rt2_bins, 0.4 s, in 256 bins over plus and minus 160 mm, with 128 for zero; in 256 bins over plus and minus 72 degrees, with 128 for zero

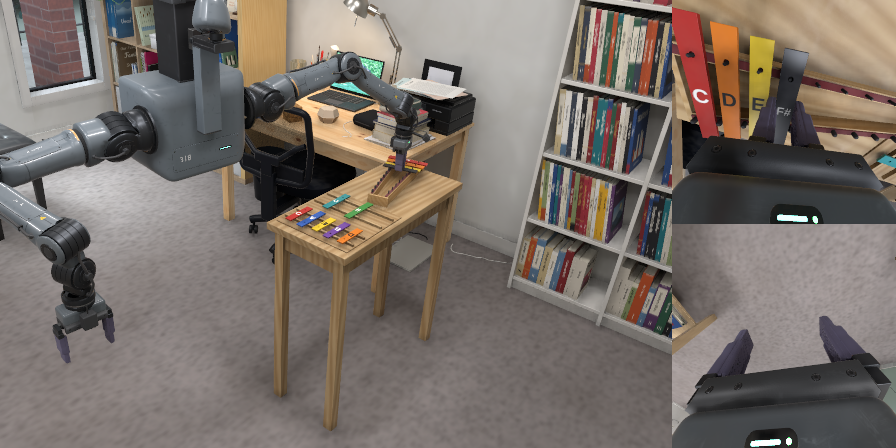R 333 -507 854, 0 0 -100, 0 100 0, 94. L 125 859 863, 0 -1 -100, 37 -93 1, 24. Base. Camera 1458 -891 1808, -60 63 -49, 70 71 6

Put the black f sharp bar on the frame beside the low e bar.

0 128 128 128 128 128 128 0 128 128 122 128 128 128 217 128 128 128
